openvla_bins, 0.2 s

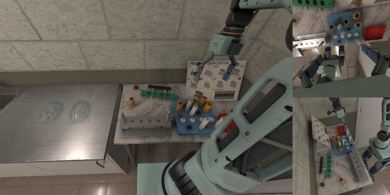R 295 -77 492, -4 79 61, 99 -7 15, 138. Base. Camera 647, 0 -68 -74

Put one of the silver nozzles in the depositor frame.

121 150 141 117 113 120 255 128 128 128
